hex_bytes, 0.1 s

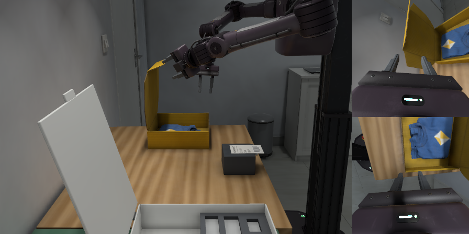R 130 359 1591, -10 97 -21, -99 -9 5, 40. L -26 200 1285, -58 35 74, 50 86 -2, 60. Base. Camera 554, -1 29 96, 100 3 0

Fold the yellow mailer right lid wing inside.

7CB84A7BA7FF843807A2B7D78037F97AD80F7B27AF800800800
